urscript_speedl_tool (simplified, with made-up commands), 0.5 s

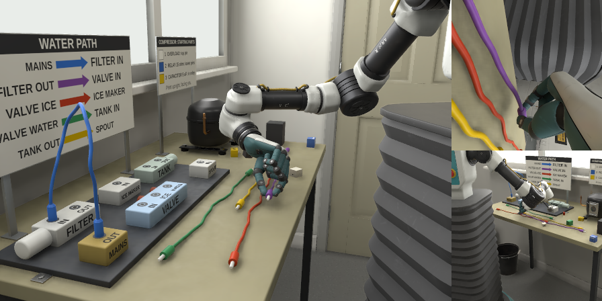R 99 318 842, -14 63 -76, 96 -10 -26, 1, tips 15 35 124, 16 58 125, 6 45 63, -10 42 56, -22 42 51. Base. Camera 353, 0 26 97, 100 0 0

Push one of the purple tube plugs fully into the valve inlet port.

speedl(in_tool([-0.043, -0.077, -0.004, 0.11, 0.17, 0.68]), a=5)
rq_move(255)
set_thumb([0.000, 0.000, 0.000])
set_index([0.000, 0.000, 0.000])
set_middle([0.000, 0.000, 0.000])
set_ring([-0.002, 0.005, -0.003])
set_little([0.000, 0.000, 0.000])
set_base([0.000, 0.000, 0.000])
